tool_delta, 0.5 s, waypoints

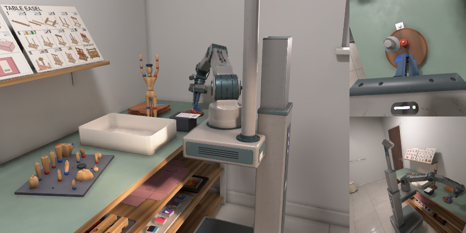R 111 501 2038, -23 92 -32, -81 0 59, 5. Base. Camera 564, -1 27 96, 100 3 0

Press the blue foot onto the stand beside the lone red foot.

R500499511500500498495 B500500500
